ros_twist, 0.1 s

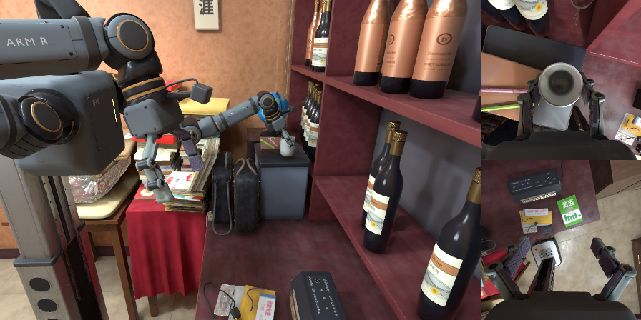R 391 -332 549, 32 -12 -94, -31 -95 1, 106. L 713 386 360, 48 12 -87, 25 -97 0, 60. Camera 470 -743 764, 3 92 -39, 100 -3 0

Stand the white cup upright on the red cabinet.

right_twist: {linear: {x: 0.000, y: 0.000, z: 0.000}, angular: {x: 0.00, y: 0.00, z: 0.00}}
right_gripper: {position: 0.106}
left_twist: {linear: {x: 0.000, y: 0.000, z: 0.010}, angular: {x: 0.00, y: 0.00, z: 0.00}}
left_gripper: {position: 0.050}
